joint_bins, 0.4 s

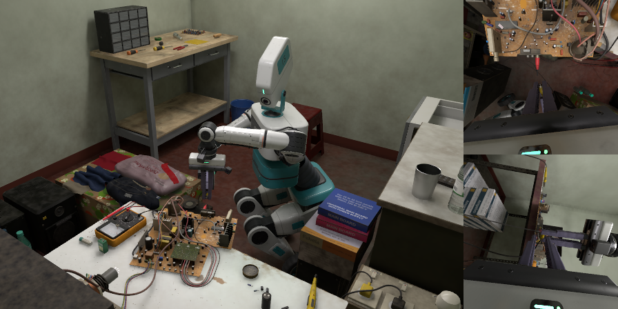R joints 66 -8 -77 81 -143 12 -65, 437 365 23, 21 98 1, -1 -1 100, 24. L joints -24 128 33 92 -59 92 96, 439 402 34, 4 5 -100, 97 -25 2, 10. Torso joints 19. Camera 597 1612 866, -18 -86 -47, -98 20 1

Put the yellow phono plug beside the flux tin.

114 147 136 163 119 143 129 48 205 86 95 166 103 166 112 0 129
